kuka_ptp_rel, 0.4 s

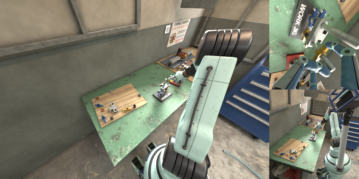R joints 67 29 101 56 46 -104, 317 -465 178, 53 -1 -85, 85 -2 53, 65, tips 0 29 99, 41 20 147, -42 20 147. Torso joints 241. Base. Head -37 47. Camera 38 162 709, 55 -42 -73, -61 -80 0

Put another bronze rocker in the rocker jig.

PTP_REL {A1 -0.48, A2 3.81, A3 0.93, A4 4.84, A5 -2.28, A6 -6.05}
GRIP(49.3)
SET_thumb({thumb_x 0.0, thumb_y -1.9, thumb_z 0.1})
